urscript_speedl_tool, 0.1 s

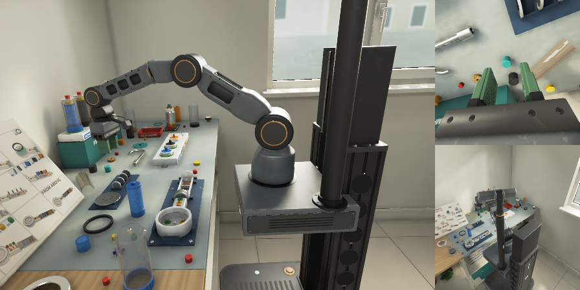R -410 325 895, 0 100 0, -20 0 -98, 40. Base. Camera 427, -1 35 94, 100 4 0

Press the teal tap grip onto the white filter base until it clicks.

speedl(in_tool([-0.078, -0.013, 0.097, 0.00, 0.00, 0.00]), a=5)
rq_move(148)
set_base([0.000, 0.000, 0.00])
